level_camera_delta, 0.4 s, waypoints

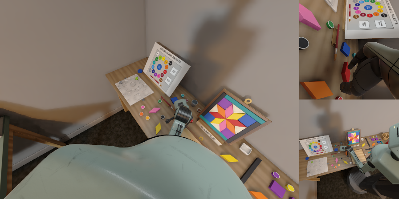R 236 691 370, 44 90 5, -10 -1 100, 27, tips 19 24 149, 20 88 150, 8 53 89, -13 48 79. Base. Camera 765, 0 82 57, 100 0 0

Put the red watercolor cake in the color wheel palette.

R561524459499501499500t500500500i500499500m500500500r500500500 B500500499
